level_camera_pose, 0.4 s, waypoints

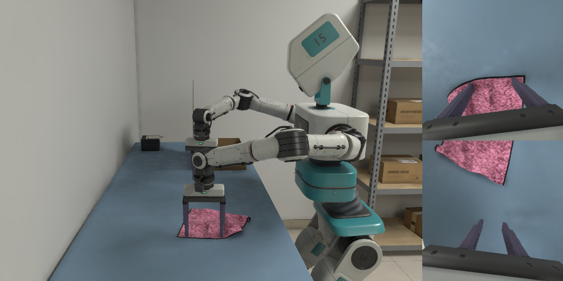R -36 519 1477, 0 100 0, -99 0 14, 52. L -20 597 1144, 0 100 1, -100 0 1, 105. Base. Camera 611, 0 24 97, 100 0 0
R491630619500600500401500514052 L495649536500600501400500501105 B500500500

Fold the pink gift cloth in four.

L496650529500600500400500501105
